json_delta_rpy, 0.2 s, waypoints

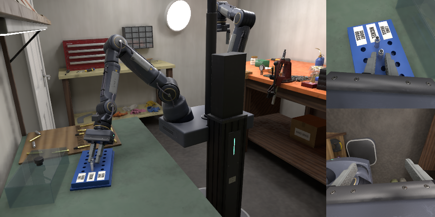R 302 -347 408, 0 0 -100, 0 -100 0, 110. L -142 660 48, -52 46 -72, 66 75 0, 19. Base. Camera -1065 839 547, 84 -45 -31, -48 -87 -4

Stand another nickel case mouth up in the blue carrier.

{"right": {"position": {"x": 0.1, "y": 0.2, "z": 0.0}}, "left": {"position": {"x": 11.8, "y": -6.5, "z": 9.4}, "rotation": {"roll": -1.2, "pitch": -1.1, "yaw": -1.0}, "grip": 0.22}}
